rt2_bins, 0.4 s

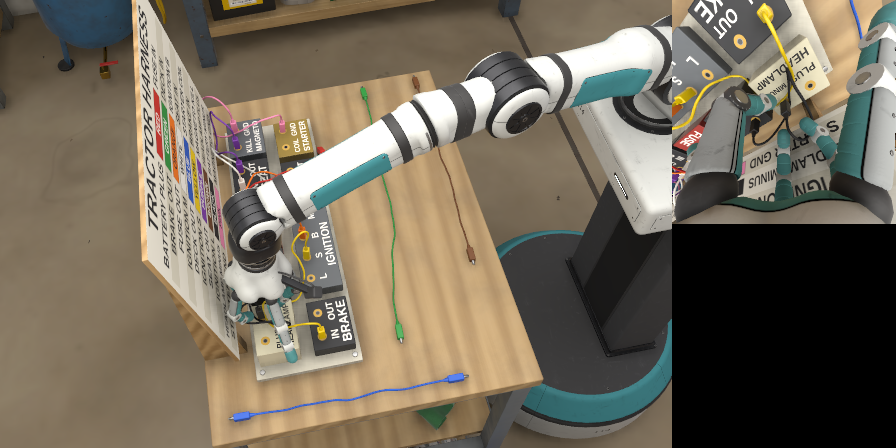R 809 190 115, 9 0 -100, 100 0 9, 41, tips 0 -28 147, 110 -36 131, 17 24 147, -17 23 146, -113 -37 129. Base. Camera 731 747 1171, -6 -55 -84, -98 18 -5

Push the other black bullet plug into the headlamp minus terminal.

0 126 128 129 128 128 128 191 128 128 128 128 128 128 128 128 128 128 128 128 128 128 128 128 128 128
